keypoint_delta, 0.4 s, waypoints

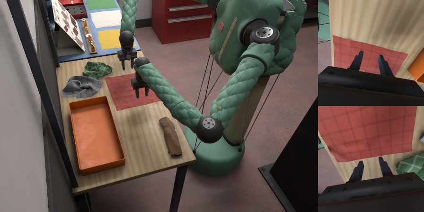R -139 1089 1384, 0 100 1, -93 0 -38, 44. L -40 1090 1138, 0 100 0, -93 0 -37, 44. Base. Camera 2011, 4 72 70, 100 -5 0

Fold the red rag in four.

R500560501501499495500499498 L496559502498500500499501497 B500500500
